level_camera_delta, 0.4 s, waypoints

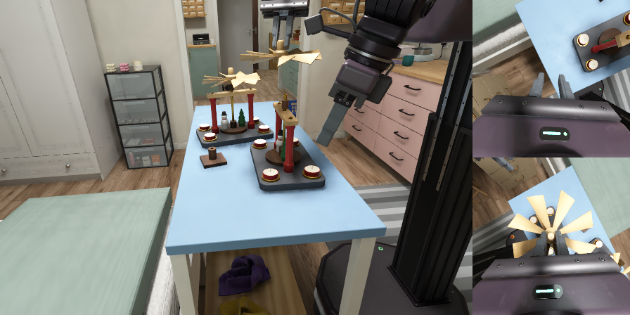R 106 48 718, -15 90 -42, -95 0 32, 17. L 143 170 426, -30 94 15, 44 -1 90, 29. Base. Camera 1193, -2 44 90, 100 4 0

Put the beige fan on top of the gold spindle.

R510564472499491500493 L499500501 B500500500
